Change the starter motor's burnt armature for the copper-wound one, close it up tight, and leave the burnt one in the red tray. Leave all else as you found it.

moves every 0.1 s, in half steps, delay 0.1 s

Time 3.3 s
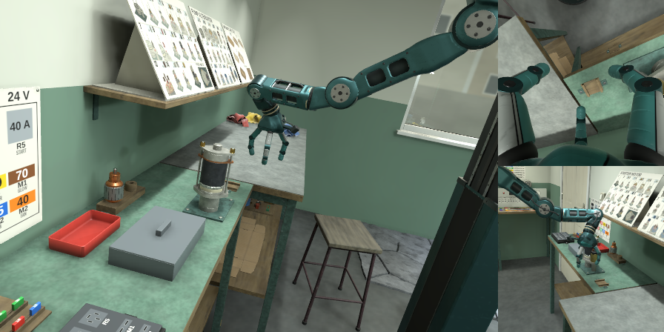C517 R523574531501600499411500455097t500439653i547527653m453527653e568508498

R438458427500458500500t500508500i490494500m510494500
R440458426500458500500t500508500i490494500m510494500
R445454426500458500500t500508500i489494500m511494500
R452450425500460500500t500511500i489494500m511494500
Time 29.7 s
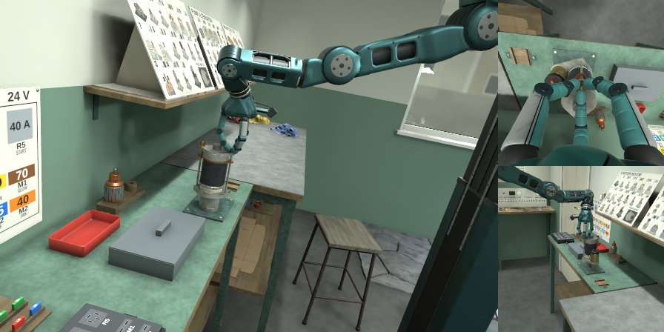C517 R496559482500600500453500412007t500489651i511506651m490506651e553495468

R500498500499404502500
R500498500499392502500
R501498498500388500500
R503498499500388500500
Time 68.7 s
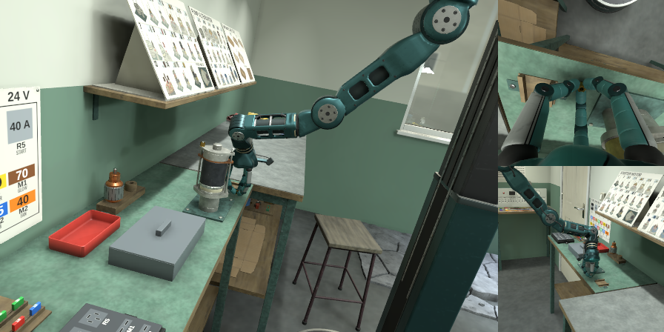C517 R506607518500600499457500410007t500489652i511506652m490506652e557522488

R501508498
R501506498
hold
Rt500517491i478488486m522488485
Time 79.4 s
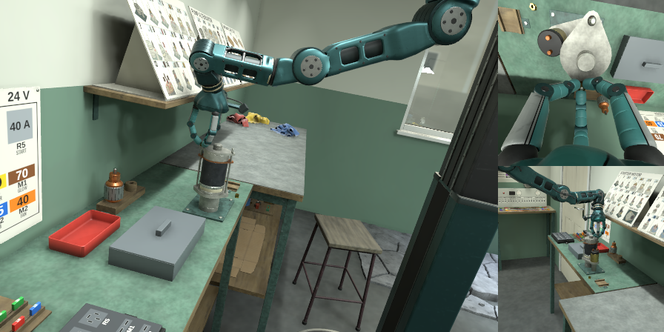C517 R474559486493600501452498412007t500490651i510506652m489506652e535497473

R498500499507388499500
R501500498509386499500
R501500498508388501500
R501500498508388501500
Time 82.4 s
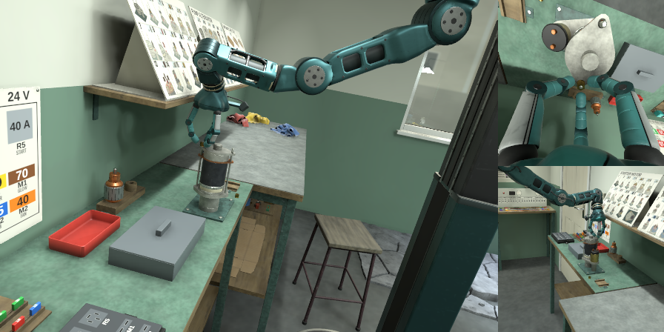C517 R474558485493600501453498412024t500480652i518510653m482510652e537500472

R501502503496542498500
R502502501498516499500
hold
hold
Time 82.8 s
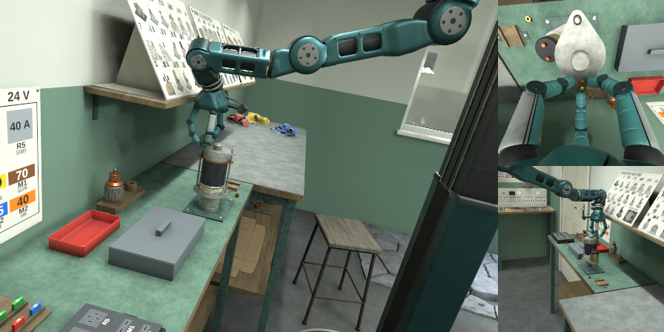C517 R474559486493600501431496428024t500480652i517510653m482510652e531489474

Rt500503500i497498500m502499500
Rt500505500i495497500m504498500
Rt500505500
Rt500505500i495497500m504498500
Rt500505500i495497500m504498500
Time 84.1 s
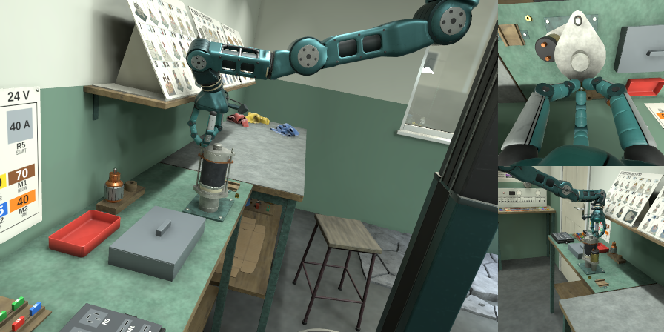C517 R474559486493600501439496421007t500490652i510506652m488507652e533493474

R500500500506410501500t500516491i477487485m521488486
R500500500507394499500t500518489i475486482m524486483
R500500500509388499500t500520487i473484479m527485480
R501500498509388499500t500521487i472484478m528484479
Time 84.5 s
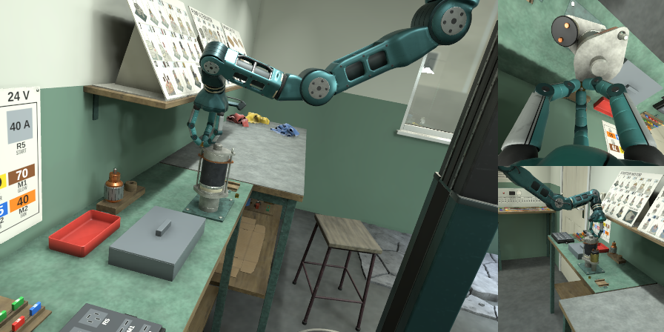C517 R474559486494600500508501400007t500490652i510506652m488507652e544510472

R501500498509388499500
R503502499506388501500
R503500499506386501500
R503500497506392501500
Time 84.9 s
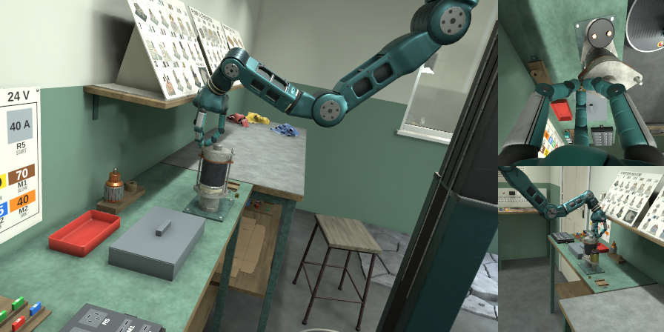C517 R473559486494600501579505439006t500490652i510506652m488507652e554521475

R503500499506428502500
R504500500502472501500
hold
R504500500498500499500
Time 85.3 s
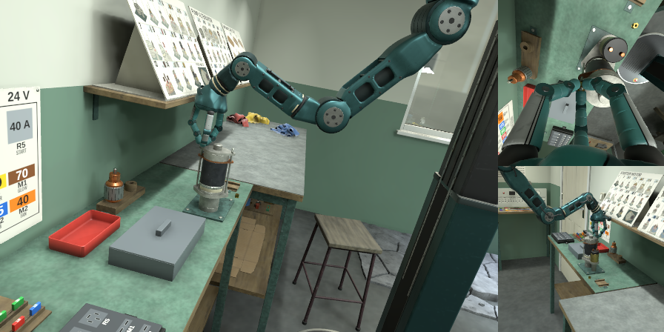C517 R473559486493600502594507467006t500490652i510506652m489507652e557523477

hold
Rt500518489i477487484m522487485
R505500498498506499500t500507496i491495495m509495495
R505500498498512499500t500499500i501500500m500500501
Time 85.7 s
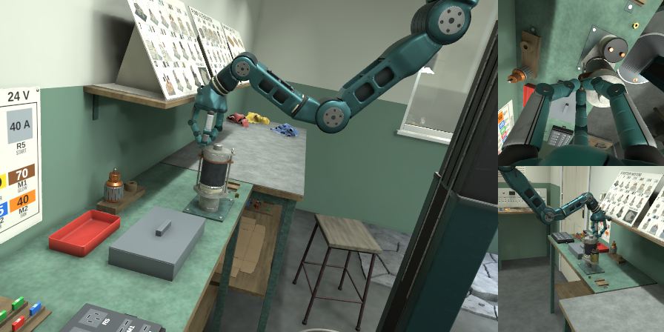C517 R473559486493600502594507466007t500489652i510506652m488507652e557523477

R504498500498512499500t500499500m499501500
R503496499498510499500t500499500i501501500m499501500
R503494499498528499500t500499499i502501499m498501499
R503494499496556500500t500496499i505503500m496502499
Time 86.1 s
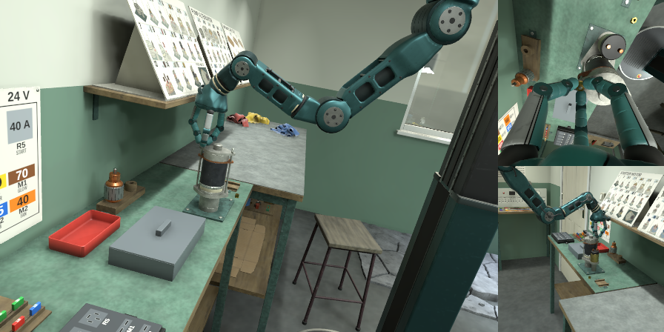C517 R474558486493600501591507458012t500486653i511507652m487508652e557523477

R501496498494582499500t500494499i506503500m495503500
R499498497494602499500t500493500
R498500499493610501500t500497500m499501500
R498500499493612501500m500500501
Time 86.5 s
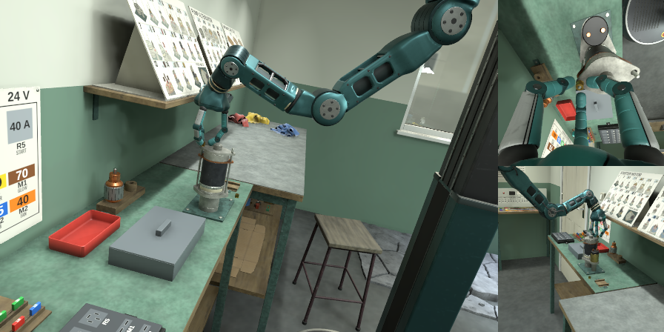C517 R474557486493600501538503408023t500479652i516509652m482510652e549516473

R498500499493612501500t500501500i502501501
R498500499494612499500i503502501
R499502502494600499500i501501501
R499504502496586500500
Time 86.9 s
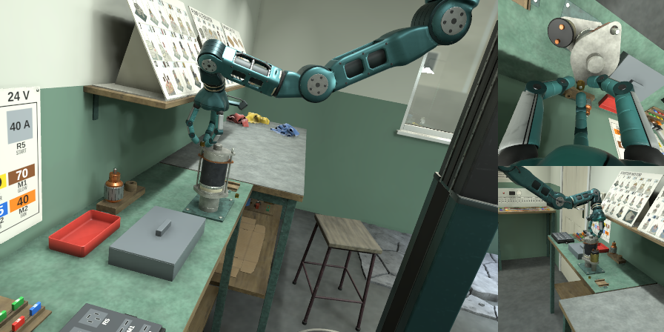C517 R474558485493600501461498408024t500480652i518510652m482510653e537500472

R499506502496574500500
R501502503497546501500
hold
R503502499
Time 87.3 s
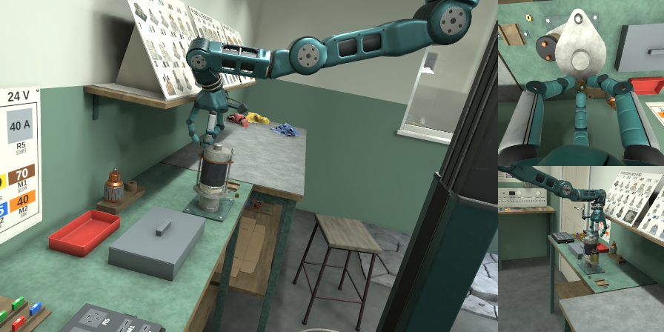C517 R474559486493600502431496428024t500480652i518510653m482510653e531489474

hold
hold
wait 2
R498500499i500500499
hold
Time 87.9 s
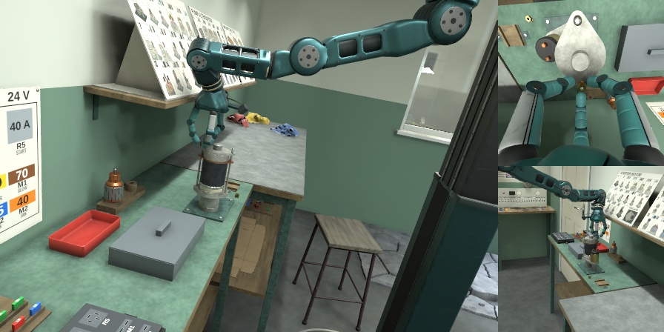C517 R474559486493600501431496427024t500480652i517510653m482510653e531489474

R498502499
hold
R500500500i500500501
hold
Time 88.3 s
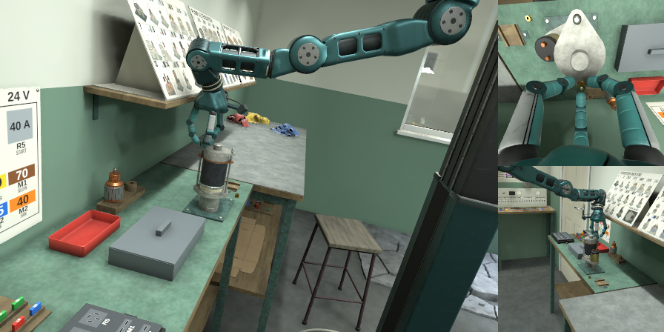C517 R474559486493600501431496427024t500480652i517510652m482510653e531488474

Rt500504501i497498501m505497500
Ri496498500
Rt500505500i495497500m506497499
Rt500506500i495497500m506497500
Rt500506500i495497500m505497500
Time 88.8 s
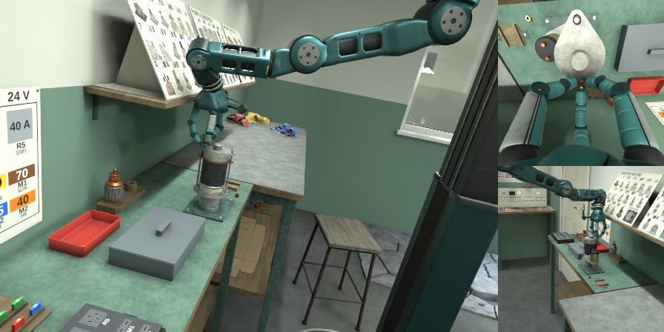C517 R474559486493600501431496427015t500484653i514508653m487508653e531489474

Rt500505500i499500500m501500500
Rt500504498i495497497m506496496
Rt500512493i484491490m518490489
Rt500519488i474485481m528484480
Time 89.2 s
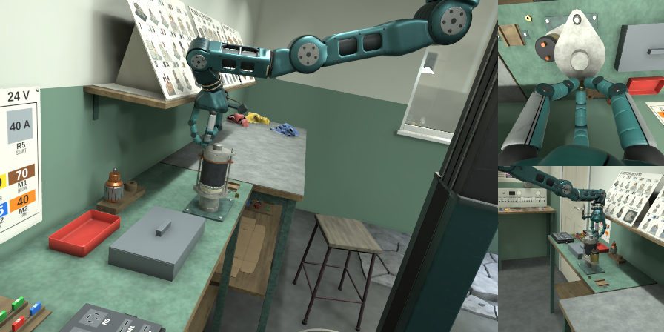C517 R474559486493600501431496427010t500488653i512507653m488507653e531489474

Rt500522486i471483478m530483477
R498500499500486500500
R498500499503456499500
R500500500504430500500t500518489i475486482m526485481
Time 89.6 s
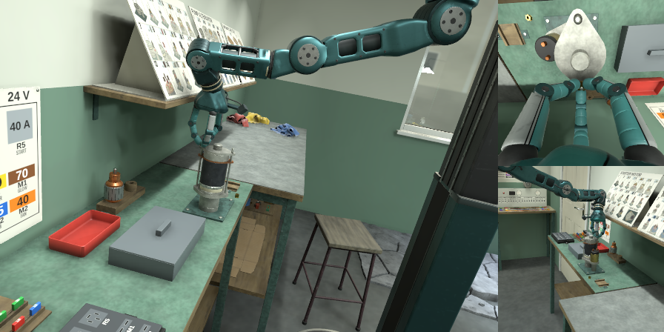C517 R474559486493600501434496425006t500489652i511506652m490506653e531490474

R498500499506410501500t500520488i473485480m528484479
R500500500507396499500t500521487i472484479m529483477
R501500498507388499500
R501500498509386499500
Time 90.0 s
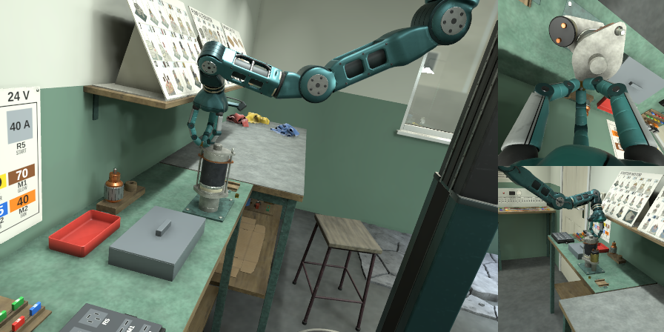C517 R474559486493600500491500400007t500489652i511506652m490506653e541507472

R501500498509388499500
R502502501506388501500
R502500501506386501500
R502500501506398501500
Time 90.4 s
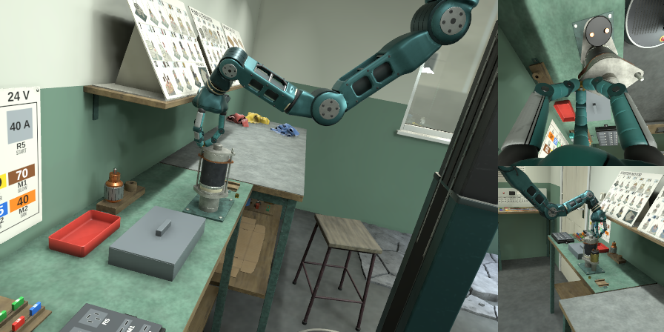C517 R473559486494600501568505426006t500489652i510506652m490506652e552519474

R502500501504438502500
hold
hold
Rt500521487i474485480m528484479
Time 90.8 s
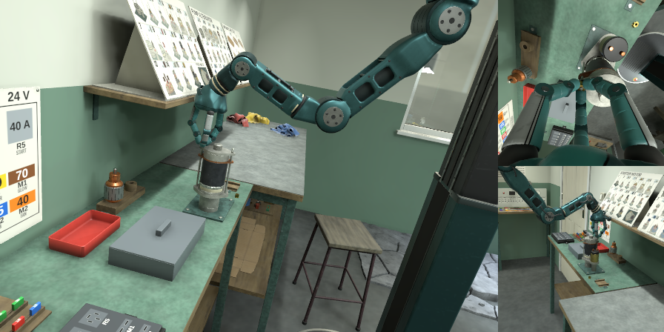C517 R473559485493600502594507467006t500489652i510506652m490506652e557523477

R502500501500506500500t500510495i486492492m514492492
R502498501500510500500t500499500i499500500m500500501
R502498501500510500500i501500500m499500500
R502496501498512499500t500499500i501501500m499501500
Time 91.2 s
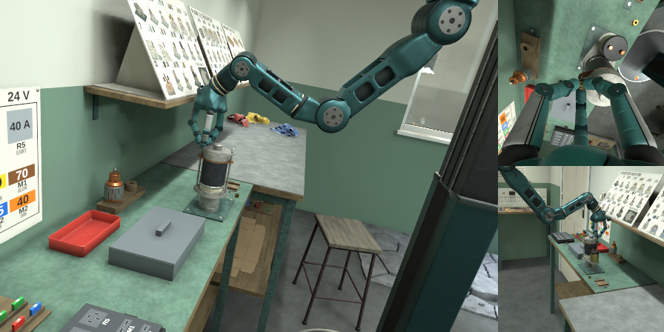C517 R473559486493600502593507463008t500488653i511506652m489506653e557523477

R500494500498532499500t500499499i502501499m499501499
R500494500496556500500t500498499i503502499m498501499
R500496500495582502500t500494499i505503500m495503499
R500498500493602501500t500494500m494503499
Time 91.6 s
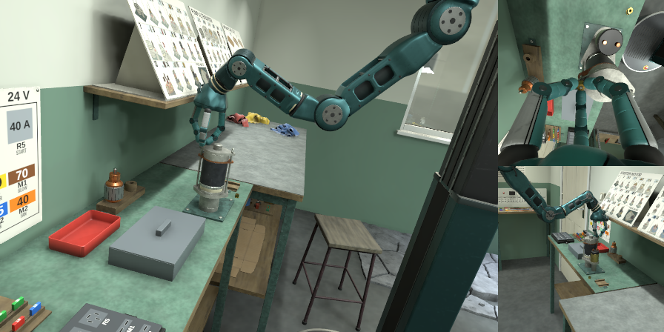C517 R474558486493600501577505436014t500485652i513508652m486508653e553520475

R498498499493612501500i503502501m496502500
R498500499494612499500m499501500
R498500499494612499500
R498500499493610501500i502501500
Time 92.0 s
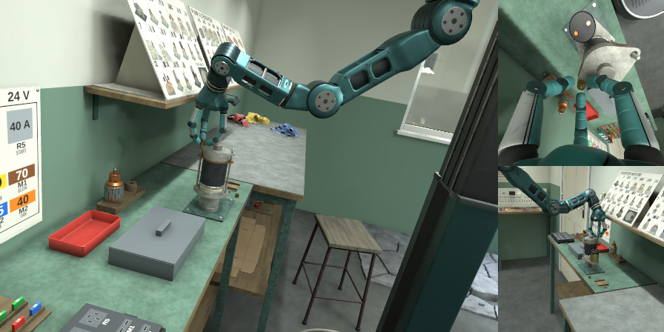C517 R474558486493600500516502401023t500480652i516509652m482511652e545512472

R500500500495594502500
R499504502496578500500
R499506502496568500500
R502504501496548500500
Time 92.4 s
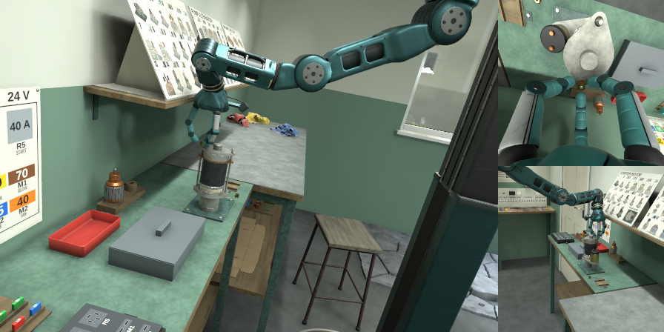C517 R473558485493600501449497414024t500480652i518510652m482510652e534496473

R502502501498522499500
hold
hold
hold
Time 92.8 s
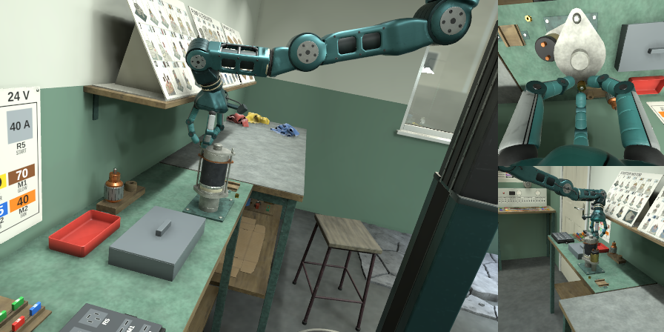C517 R474559486493600501431496428024t500480652i518510652m482510652e530487474

hold
R500500500t500504500i496498500m504498500
hold
Rt500504500m504498500
Rt500504500i496498500m504498500
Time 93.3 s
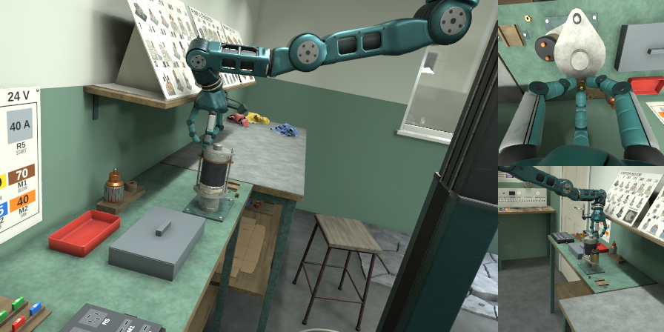C517 R474559486493600501431496428017t500484652i515509652m485508652e530487474

Rt500504500i496498500m504498500
Rt500504500i496498500m504498500
Rt500504500i501500500m504497500
Rt500504498i494496497m507496496
Rt500512493i483490489m517490488
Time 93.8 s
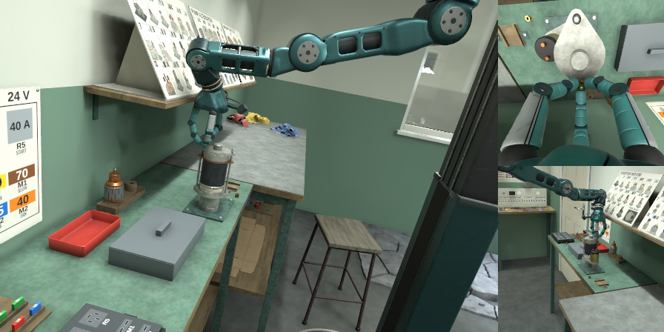C517 R474559486493600501431496428011t500487653i513508653m488507653e530487474

Rt500518488i474485482m525486481
R500500500500480500500t500514492i480488487m520489487
R500498500503452499500m519489487
R500498500504430500500t500515492i479488486m520488486
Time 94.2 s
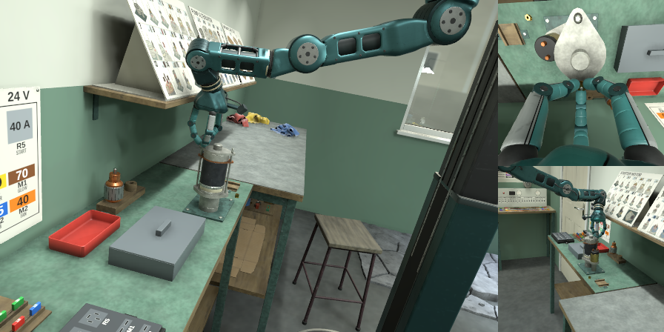C517 R473559486493600501435496424007t500489651i511506652m490506652e531490474

R501500498506410501500t500516491i478487485m522488485
R501500498508394501500t500518490i476486483m524487483
R501500498509388499500t500520488i474485481m526485480
R502500501509388499500i474485480
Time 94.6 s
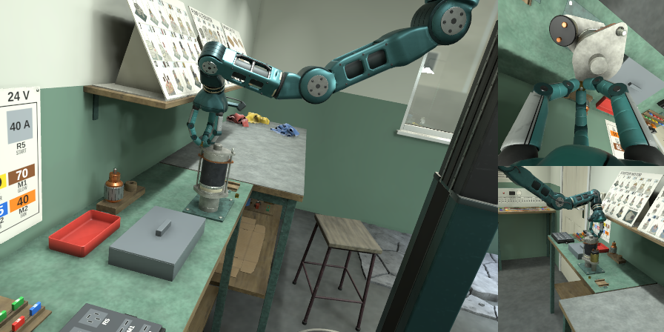C517 R473559486493600501504501400007t500489651i511506651m490506652e545511472

R502500501507388499500
R502500501507386499500t500520487
R502500501506386501500
R502500501506400502500
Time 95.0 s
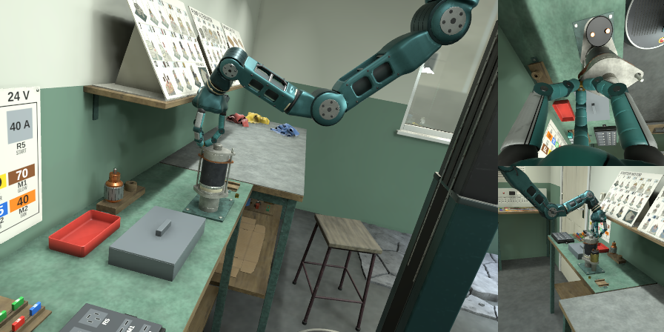C517 R473559485495600501569504428007t500489651i510506651m490506652e552519474

R502498501504442502500
hold
hold
R502498501497506501500t500518489i477486483m524486482
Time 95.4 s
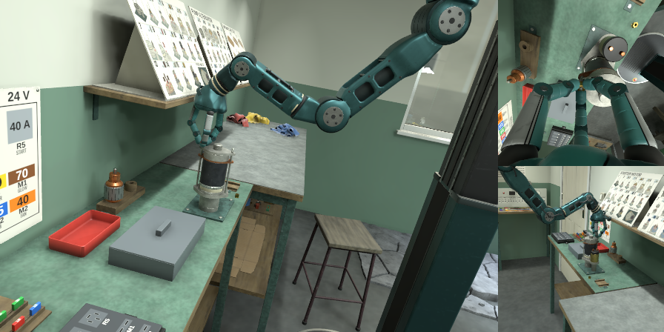C517 R473559485494600502594507467007t500489651i510506651m490506652e557523477

R502498501497512501500t500508496i489493494m512493494
R502496501500510500500t500499500i500500501m500500501
R502494501500512500500i501500500m499500500
R502494501497532501500t500499499i501501499m499501499
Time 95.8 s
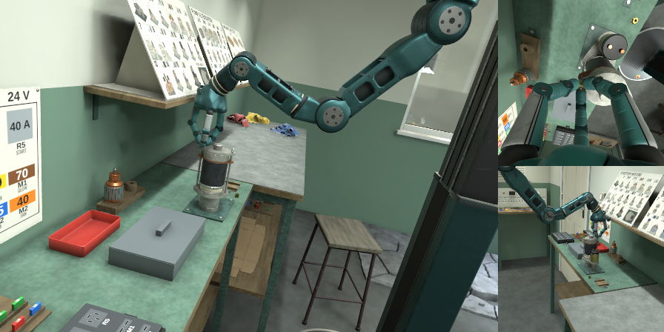C517 R473558485493600501592507461010t500487652i512507652m489507653e556522477

R502494501496556500500t500499500i502501499m499501499
R500496500494582499500t500497500i503502500m498501499
R498498499494602499500t500494500i504503500m496503499
R498500499493612501500i504502501m495503500
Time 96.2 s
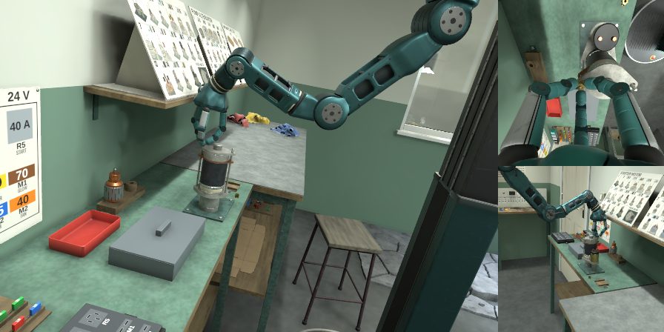C517 R474557486494600500563504423015t500484652i514508652m486508652e551518474

R498500499495612502500t500497501
R498500499493612501500t500499501i502501501m498501501
R500498500493608501500
R499500502494594499500
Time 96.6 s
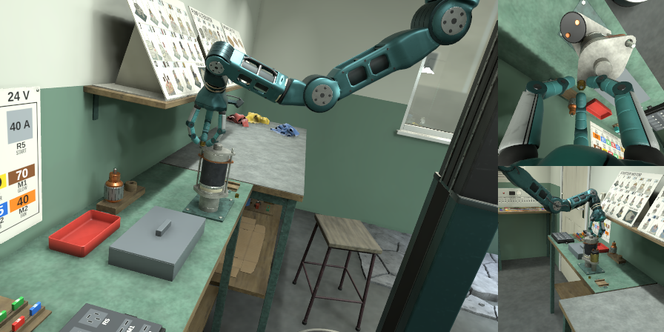C517 R474558485493600501495500400023t500480652i517510652m482510652e542508472

R499504502496578500500
R500506500496568500500
R502504501496548498500
R500500500498522499500
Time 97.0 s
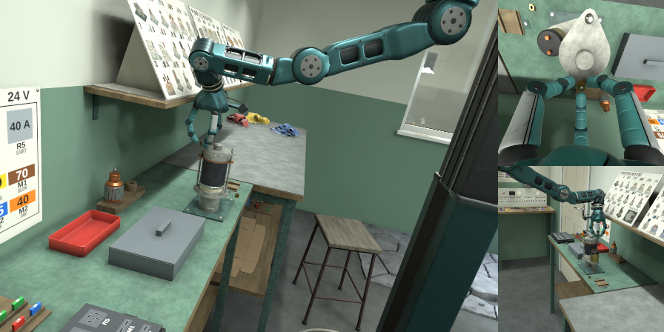C517 R473559486493600501435496424024t500480652i517510652m482511653e531489474

hold
hold
Rt500501500i499499500m501499500
Rt500505500i496498500m504497500
hold
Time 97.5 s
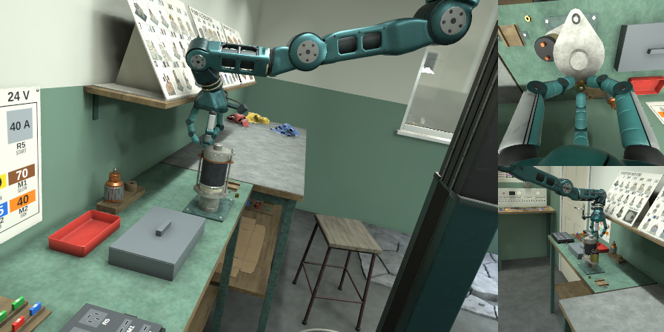C517 R474559485493600501431496428023t500481652i517510652m482510653e530487474

Rt500505500i496497500m505497500
Rt500505500i496497500m505497500
Rt500505500i496497500m505497500
Rt500501500i499500500m505497500
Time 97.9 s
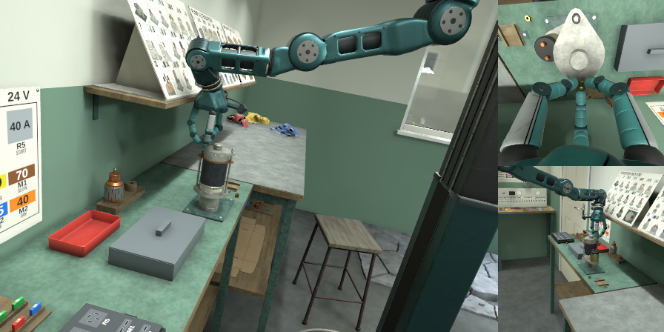C517 R474559486493600501431496427012t500486653i513507653m488507653e530487474

Rt500506496i492495495m508495495
R500502500t500515491i481489487m519489487
Rt500520488i475486482m524486481
Rt500516491i480488486m520489486
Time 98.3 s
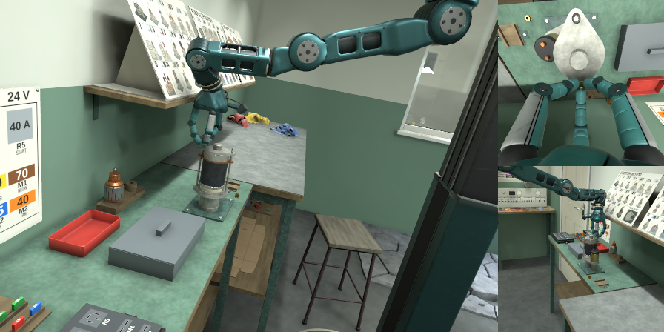C517 R473559486493600501431496427008t500488652i511506652m490506652e530487474

R500498500502478501500t500515492i480488487
R500498500503450499500
R500500500504426500500m519489487
R500500500506406501500
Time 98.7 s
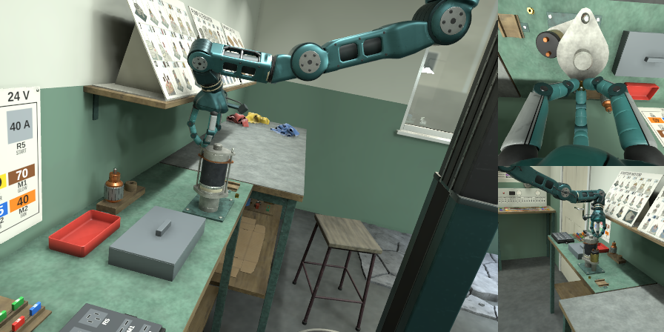C517 R473559486494600500451497413007t500488652i511506652m490506652e536499473

R502500501508394501500t500518490i478487485m521488485
R502500501509388499500t500520489i475485482m524486482
R502500501509388499500t500522487i473484480m527485479
R502500501507388499500
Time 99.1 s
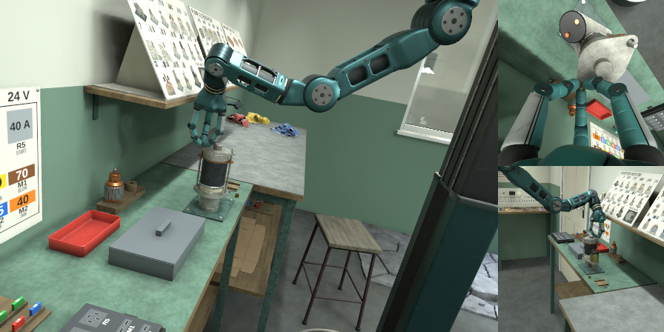C517 R473559485494600501526502404007t500488652i510506652m490506652e548515472

R502500501507388499500
R502500501506386501500i474484480
R502500501506404501500
R501500503504448502500
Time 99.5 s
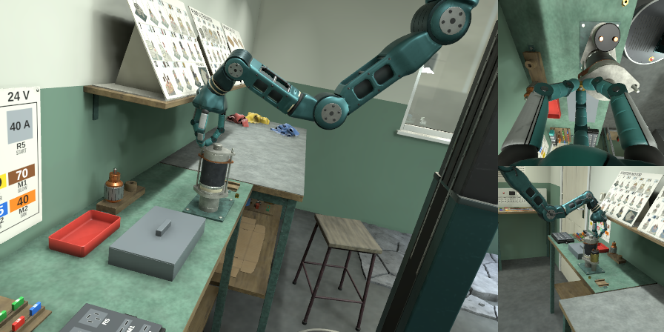C517 R473559485494600501588506454007t500488652i510506651m490506652e556522477

hold
R501500503499498502500
hold
hold
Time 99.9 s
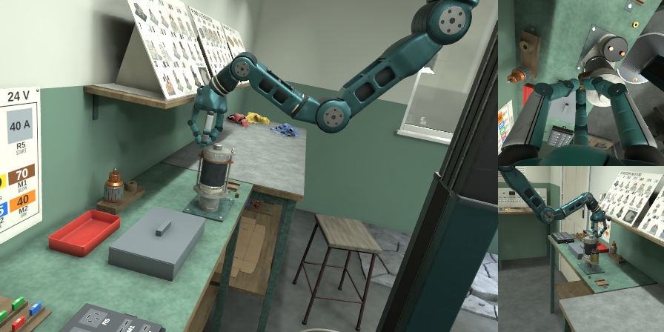C517 R473559485493600502594508467007t500488652i510506652m490506652e557523477

R501498503498506499500t500514493i483490490m517490489
R502498501498512499500t500502499i497498499m503498499
R502496501498512499500t500499500i501500500m499500500
R502496501498512499500t500499500i501501500m499501500
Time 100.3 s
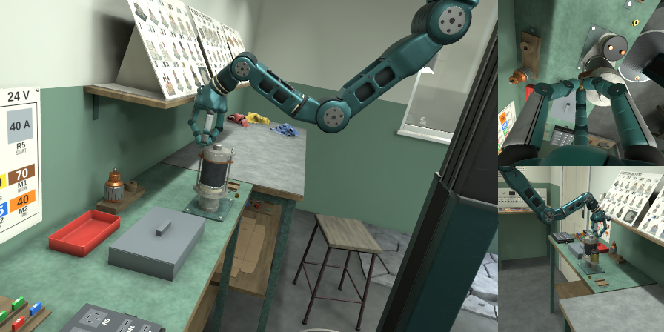C517 R473559485493600501593507463008t500488652i511506652m489506652e557523477

R500494500498530499500t500499499i501501499m499501499
R500494500496556500500t500498499i502501499m499501499
R500496500496584500500t500494499i505503500m496502499
R500498500494604499500m495503500
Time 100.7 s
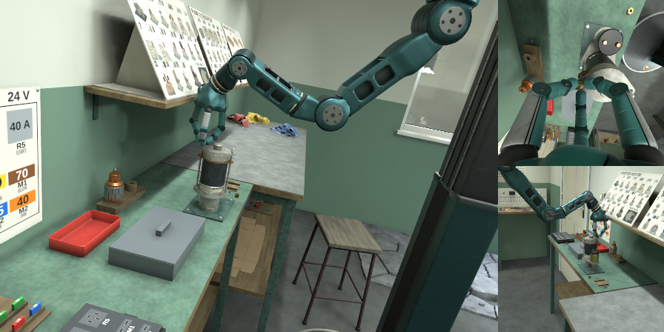C517 R474558486493600501582506442013t500485652i512507652m487508652e555521476

R498500499493612501500t500496501i504502501
R498500499493612501500m498501501
R498500499493612501500
R498500499494608499500
